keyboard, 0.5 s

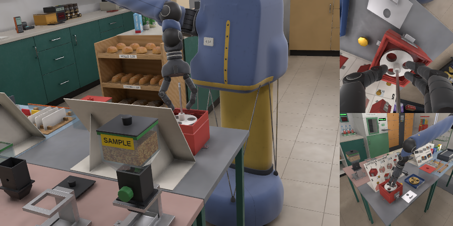R -4 496 1346, 3 95 -31, 100 -3 0, 43, tips 0 -33 176, 15 32 177, -15 32 178. Base. Camera 654, -3 36 93, 100 9 0

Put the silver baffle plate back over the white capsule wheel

> a9 r2 w88 k7 e15 l2 z6 thumb 0 -3 0 index 0 2 0 middle 0 3 0
